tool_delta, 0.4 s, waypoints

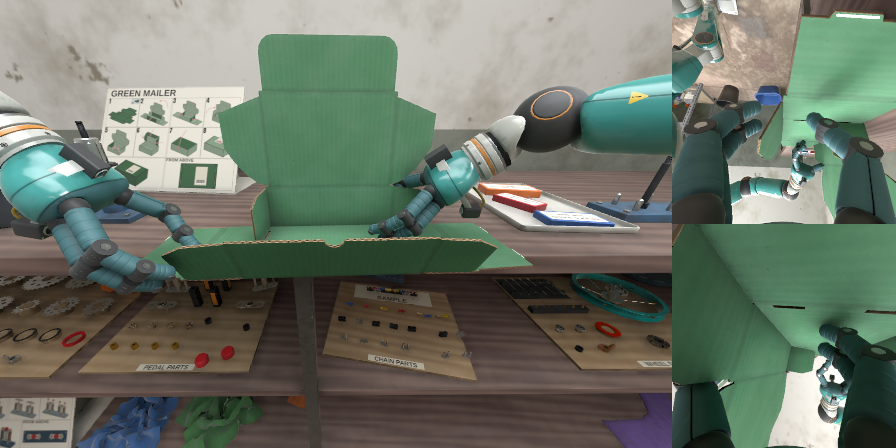R 78 147 353, -74 62 25, -14 22 -96, 78, tips 0 -48 145, 12 46 146, -12 47 147. L -193 148 224, 64 77 2, -4 0 100, 50, tips 0 34 145, 12 -33 146, -12 -33 147. Base. Head 0 25. Camera 183, 0 42 91, 100 0 0

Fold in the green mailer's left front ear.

R509503507500501498499t500503501i500504501m500501499 L466575515499501500499t500500500i500500500m500500500 B500500500
